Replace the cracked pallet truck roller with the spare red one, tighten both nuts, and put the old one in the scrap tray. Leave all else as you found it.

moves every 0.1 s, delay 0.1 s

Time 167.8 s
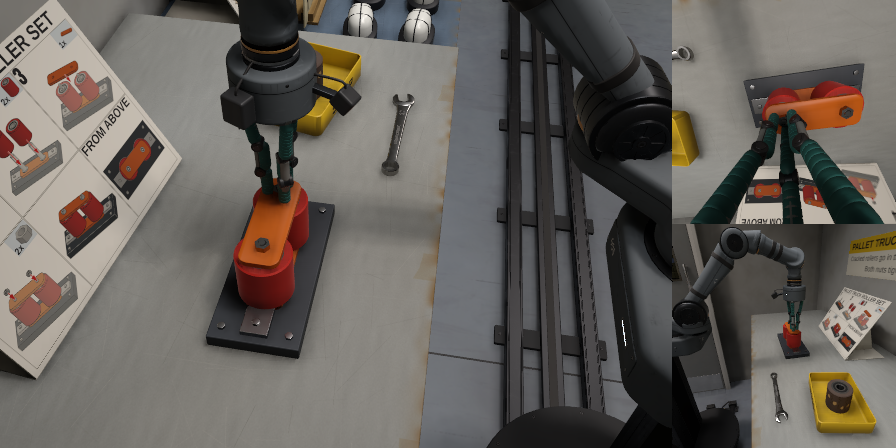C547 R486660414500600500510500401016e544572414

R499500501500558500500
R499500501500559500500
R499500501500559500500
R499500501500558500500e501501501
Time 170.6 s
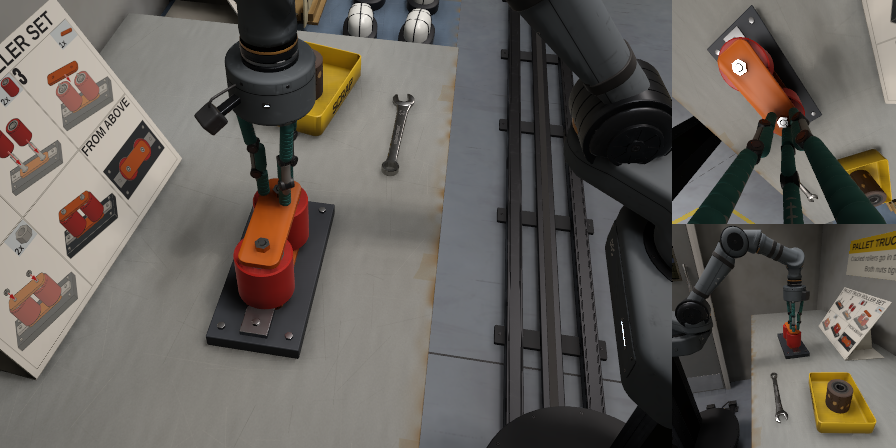C547 R486660414500600500402500482024e544572413

R500500500500442500500
R499500500500442500500
R500500500500442500500
R500500500500442500500
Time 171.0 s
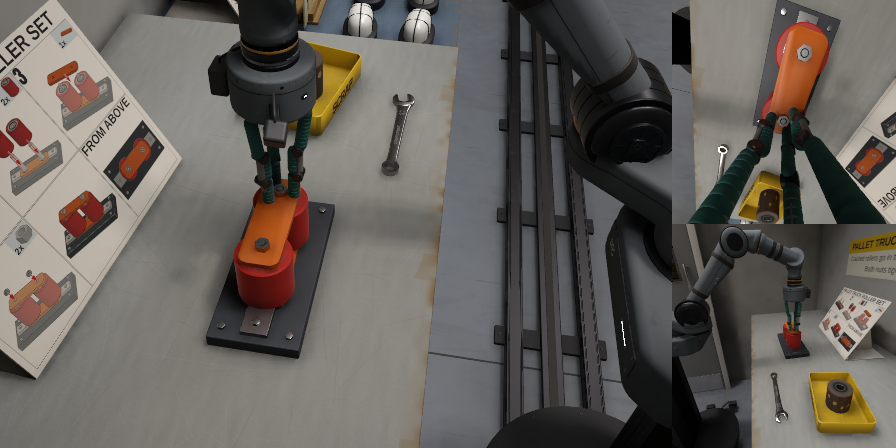C547 R486660414500600500453500412024e544572413

R500500500500442501500
R500500500500442501500
R500500500500442500500
R500500500500442500500
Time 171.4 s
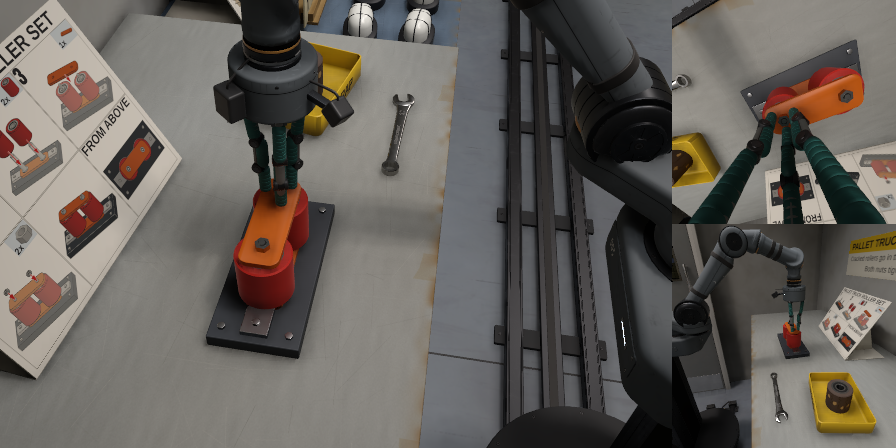C547 R486660414499600500539500408024e544572413

R500500500500442500500
R500500500501442500500e500505502
R500500500501442500500
R500500500500442500500
